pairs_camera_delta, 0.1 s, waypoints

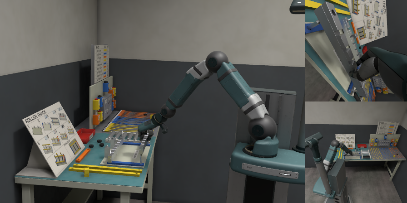R -41 204 1712, -2 75 66, -100 -7 5, 5, tips 16 32 124, 16 59 126, 7 45 62. Base. Camera 628, 4 -98 -19

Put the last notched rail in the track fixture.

position x=+0 y=+4 z=+1 rotation rx=-0.7 ry=+0.6 rz=-0.3 grip=-5 thumb thumb_x=+1 thumb_y=+19 thumb_z=-7 index index_x=+4 index_y=-19 index_z=-7 middle middle_x=+0 middle_y=-1 middle_z=+1 | base forward=+0 left=+0 turn_left=+0.0
